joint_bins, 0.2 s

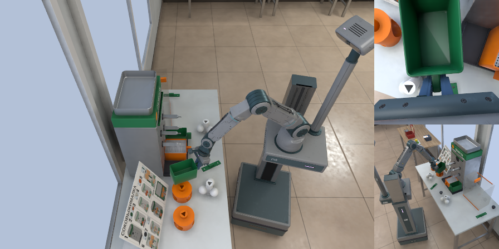R joints 58 42 -9 107 40 17 -49, 311 -500 172, 20 -23 -95, -79 -61 -2, 14. Torso joints 598. Base. Camera 1153 -323 1547, -63 -17 -76, -26 97 -1

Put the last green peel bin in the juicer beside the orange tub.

128 139 118 121 135 127 145 0 128 128 128 128
